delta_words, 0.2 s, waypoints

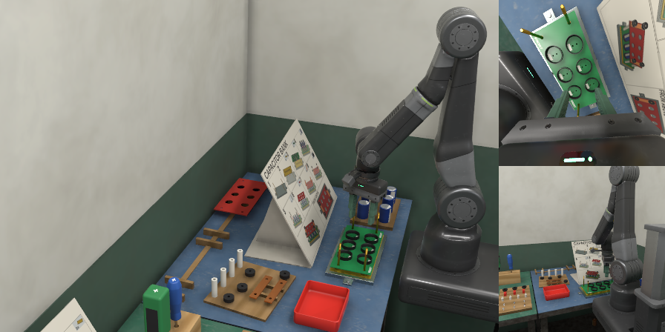R 328 877 1511, -1 100 0, -78 -1 62, 50. Base. Camera 1766, 1 43 90, 100 -2 0

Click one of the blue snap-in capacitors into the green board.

R right 11 up 17 away 49 cw 15 B500500500
